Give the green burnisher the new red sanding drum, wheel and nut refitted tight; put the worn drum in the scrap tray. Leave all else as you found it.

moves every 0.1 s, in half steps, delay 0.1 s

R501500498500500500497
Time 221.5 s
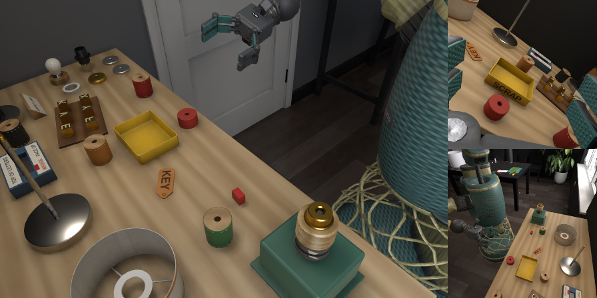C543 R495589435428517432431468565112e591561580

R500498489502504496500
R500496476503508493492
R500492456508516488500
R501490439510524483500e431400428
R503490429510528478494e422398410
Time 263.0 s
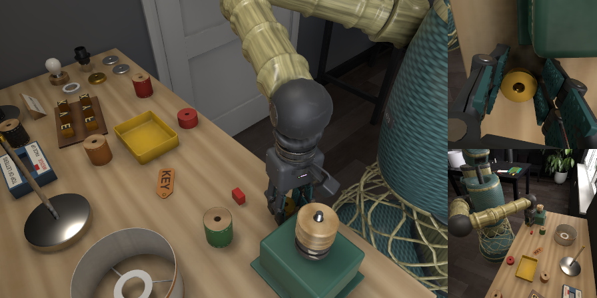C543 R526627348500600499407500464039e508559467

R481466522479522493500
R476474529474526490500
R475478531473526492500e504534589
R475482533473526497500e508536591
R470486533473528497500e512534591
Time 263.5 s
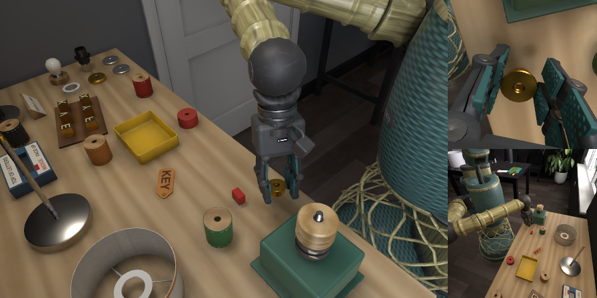C543 R520619356503597475401500487039e510565491

R471490535470526498500
R471492535471526500500
R469492535473526501500
R470494533473526501500
R469498535472526503500
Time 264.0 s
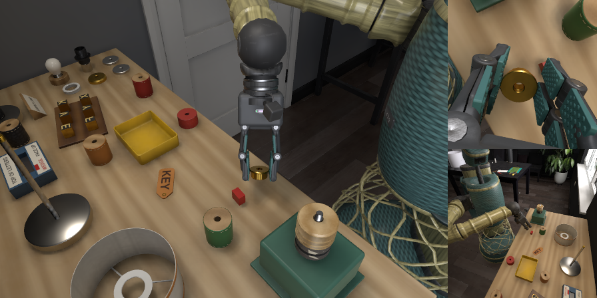C543 R512617364495588453400500509039e514571510

R470498537472526505500
R471500535473526508500
R469500535473528508500e532542567
R469502535474528510500e530548559
R470504537474526510500
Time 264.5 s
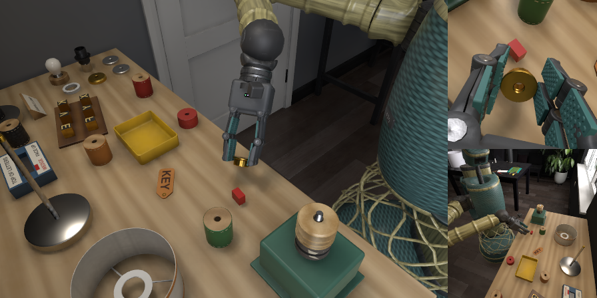C543 R504617374476572435406500535039e523581530

R471506535475526513500
R469508535476526514500
R469512535476526515500
R471516535477526516500
R473518532479526517500e523604521
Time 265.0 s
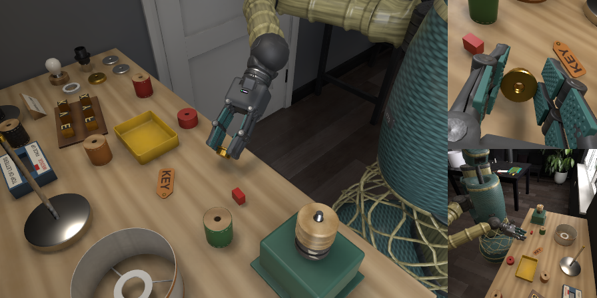C543 R495620385449549429419500558039e533602546

R477520527479524517500e523602512
R483518519485520513500e515578505
R491512511491512509500e511550505
R496506505496506505500
hold
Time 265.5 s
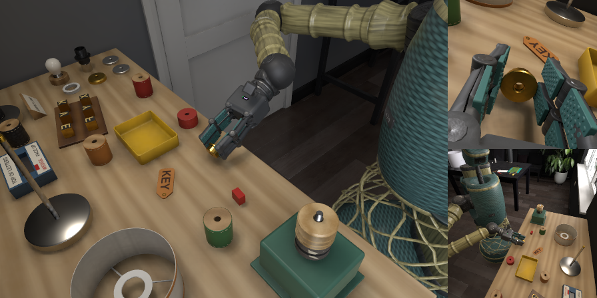C543 R490623390434534433428500570039e537619548

hold
hold
hold
R501508498
R501516498
R500518500
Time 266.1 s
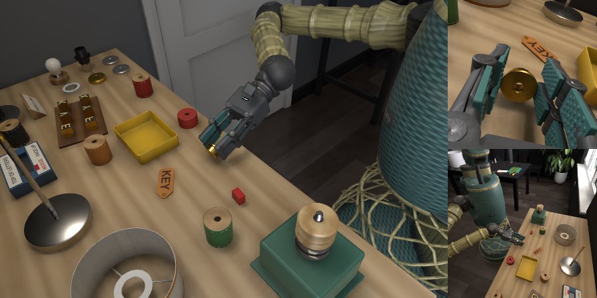C543 R491624389434534433429500570039e537620548

R500516500
R500510500
hold
hold
hold
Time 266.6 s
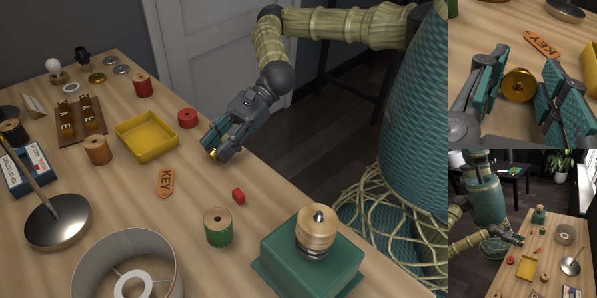C543 R491626390434534433429500570039e538622548

R499502497
R499502497501500498511
R499500497
hold
hold
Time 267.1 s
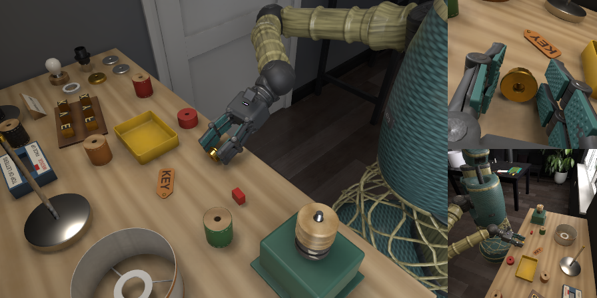C543 R490627389434534433429500570050e537622548

R500500500
hold
hold
R498498499506500496504
R497496497511500490508
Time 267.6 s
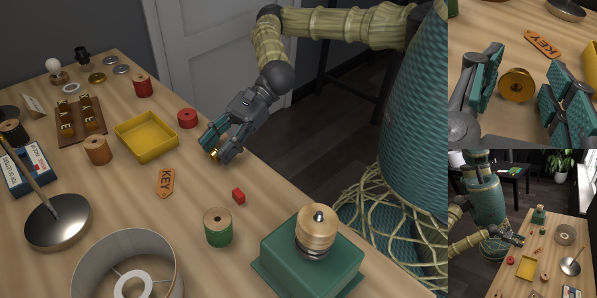C543 R490627389435535433429500570050e537620547

R498492495516500483500
R495490496523500477500
R496490494527500475500e466412468
R496492494527500473500e466420463
R496492494527500473500
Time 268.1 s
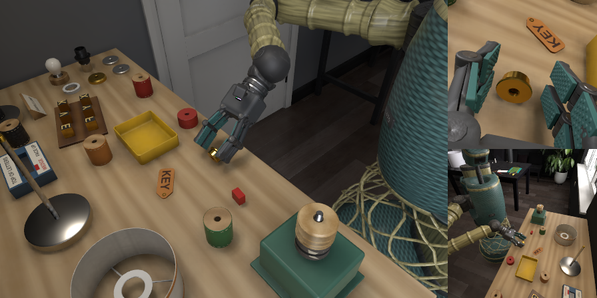C543 R489625388443558442429500570058e529600541

R494492493527502473500
R493492490527502475500
R493496490527500475500
R494498493526500472500
R494498493526500472500
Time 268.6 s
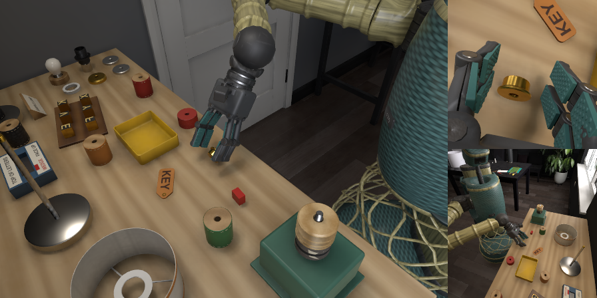C543 R488624386461583460429500570058e521583528

R492500492527500475500e472468440
R492502492527500475500e473472438
R492504492527502475500e474474436
R494504493527502475500
R494504493527500473500
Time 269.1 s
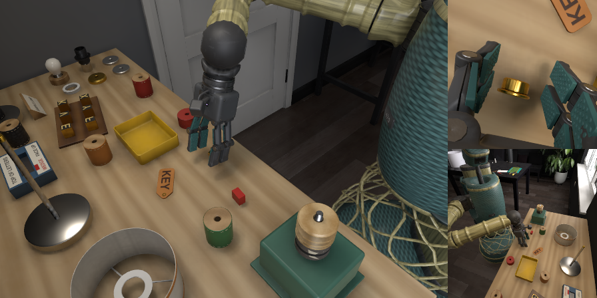C543 R486624385483597483429500571058e514575512

R494506493527500475500
R494508493524500476500
R496508494523500477500
R495506496518500484500
R497502497511500490500
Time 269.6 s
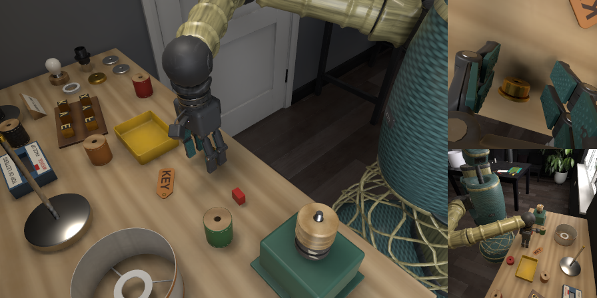C543 R484626383507600506429500571058e509572496

hold
hold
hold
R505512502500500500492
R510522507500500500460
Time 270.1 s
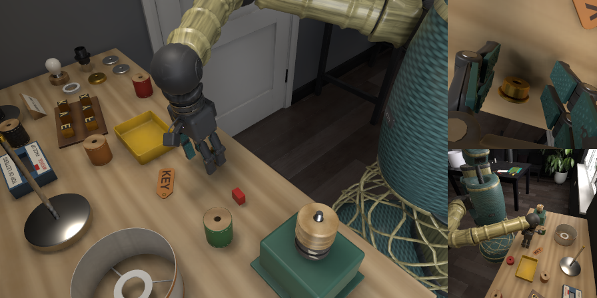C543 R484626383510599509429500571058e509572495

R507518505500500500460
R502504501500500500467
hold
hold
hold
R503496499497500503500
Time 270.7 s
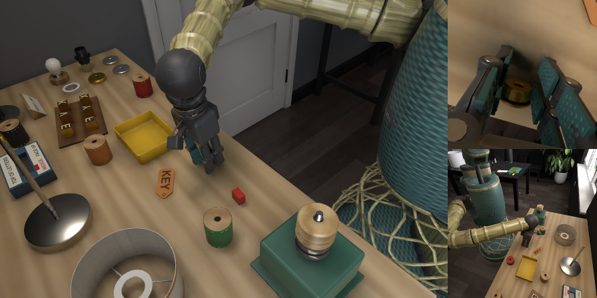C543 R485629384510599510429500571031e509573496

R503488499491500509500e505506522
R504484502484500517500e512504542
R504484506477500523500e518504558
R505484504473500527500
R505486504473500527500
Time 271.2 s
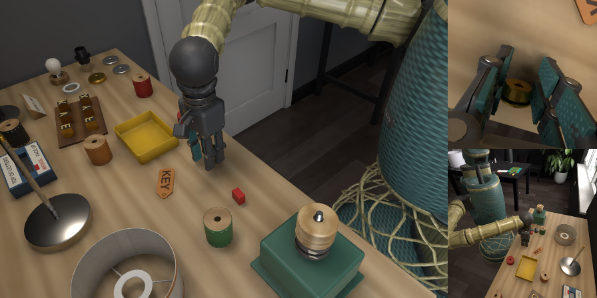C543 R486626384495600496430500571031e513574507

R507488505473500527500
R507488505473500527500
R506490507473500527500
R506492507473500527500e526532560
R508494508473500527500e527538558
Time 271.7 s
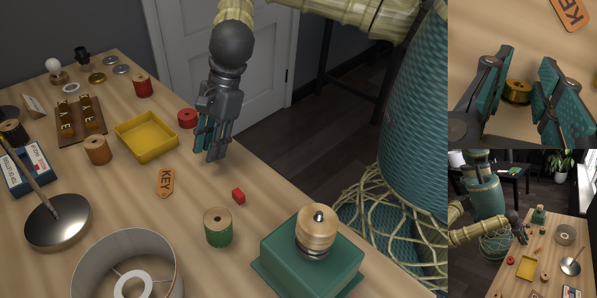C543 R488623386470591470430500571031e520579524

R508494508473500527500e528540556
R508496506473500527500e527542552
R508500506473500527500e527550547
R508500508473500527500e528562545
R508500508473500527500
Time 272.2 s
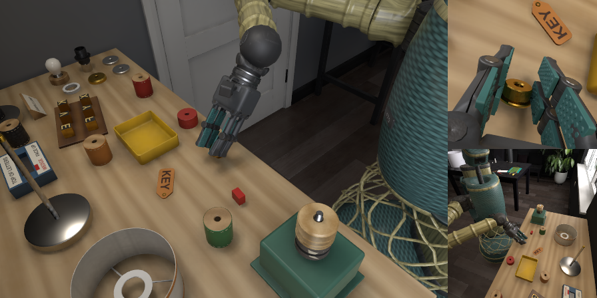C543 R490622388449569450430500571031e527592538

R508504508474500528500
R510506507474500528500
R510506507473500527500
R508506508472500529500
R508508508472500529500e543618521
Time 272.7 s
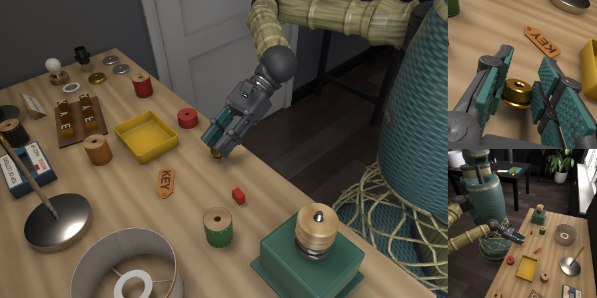C543 R492623390434539435430500571031e536615548

R508510506474500528500
R507510505479500523500
R505510504484500517500
R501514503489500510500
R500518500
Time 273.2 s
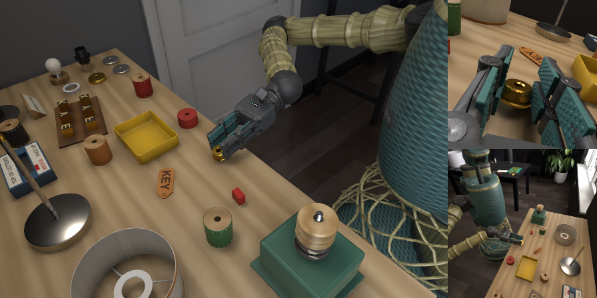C543 R494625391429512430430500571031e546638551

R501512498
hold
hold
R498502499503500499511
hold
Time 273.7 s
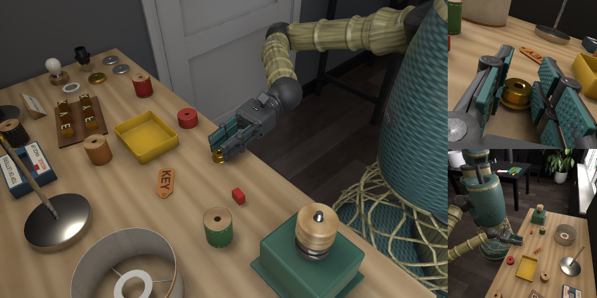C543 R494627391429510430430500571031e546639551

hold
hold
hold
R501500498
hold
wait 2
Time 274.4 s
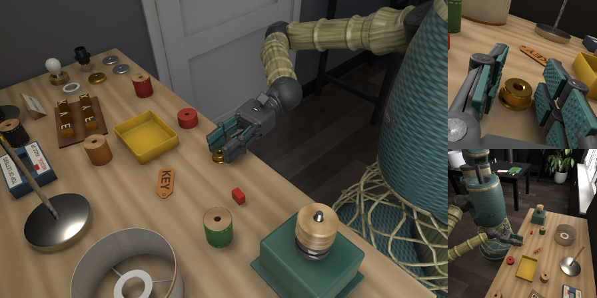C543 R494627391429511430430500571042e546639550

R500482500
R501460498500500500506
R506434487504496495500
R513414475509490491511
R521408463512488488500e448378479
